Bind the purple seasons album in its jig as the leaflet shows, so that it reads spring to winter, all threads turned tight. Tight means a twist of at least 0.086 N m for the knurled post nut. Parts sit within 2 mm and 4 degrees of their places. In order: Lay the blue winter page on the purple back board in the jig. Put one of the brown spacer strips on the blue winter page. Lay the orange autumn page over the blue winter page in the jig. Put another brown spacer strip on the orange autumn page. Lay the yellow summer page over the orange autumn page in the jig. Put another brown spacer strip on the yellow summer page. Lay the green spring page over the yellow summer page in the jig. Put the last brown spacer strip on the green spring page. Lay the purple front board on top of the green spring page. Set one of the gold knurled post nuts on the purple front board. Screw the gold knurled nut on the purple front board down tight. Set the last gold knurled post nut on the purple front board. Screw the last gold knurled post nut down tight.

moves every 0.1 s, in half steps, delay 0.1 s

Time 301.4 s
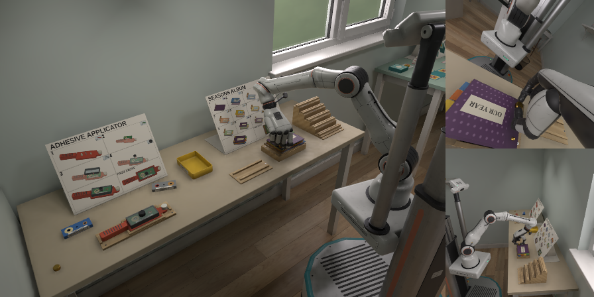C533 R560718584500600500544500410008t524545654i526584656m509564589r486561579l469559572e616623548

Rt500497500i500502500
Rt500495500i499505500m500500501r500500501l500500501
Ri499506500m500499507r500500504l500500504
Rt501500500m500497510r500499506l500499505
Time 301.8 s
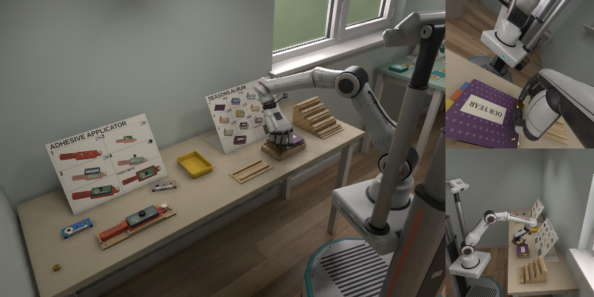C533 R560718584500600500544500410015t524540654i525589656m509564591r486561581l468559574e616623548

Rm500498511r500497510l501498505
Rm500500508l502496506
Rm499500506r500499503l502497505
Rr500500503l501498504
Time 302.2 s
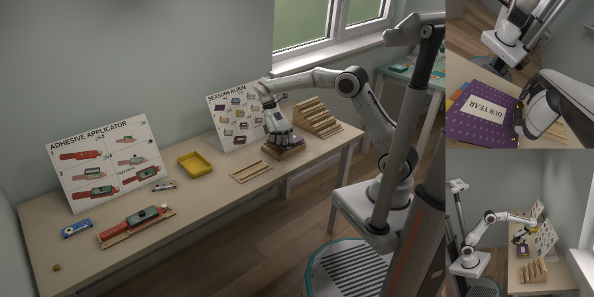C533 R560718584500600500544500410014t525542654i525591657m509562604r486558591l470555581e616623548

Rm500500502
Rl500500502
Rr500499502
R502496499l500501501
R502496499500498500500
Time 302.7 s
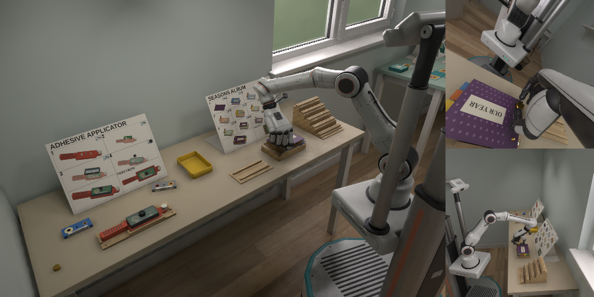C533 R560718584500600500544500410014t525542654i525591657m509562605r486557594l470555584e616623548

R504496499500472500500
R504498499502438500500
R502500499502420500500
R502500499502416499500t500501500i500498500
